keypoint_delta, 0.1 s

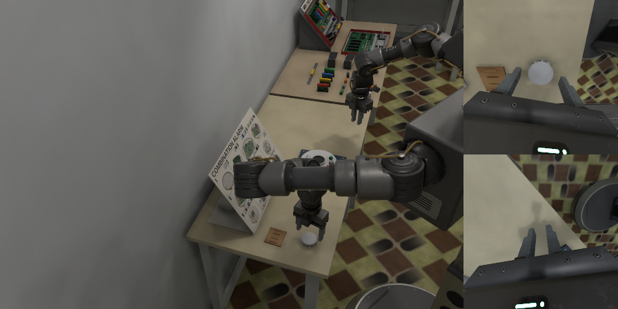R 452 1120 1485, 0 100 0, 61 0 -80, 22. L 172 1178 932, 0 100 0, 79 0 -62, 76. Base. Camera 1227, -6 65 76, 100 9 0

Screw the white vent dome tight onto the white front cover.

R500500500 L500502500501500500501500500 B500500500
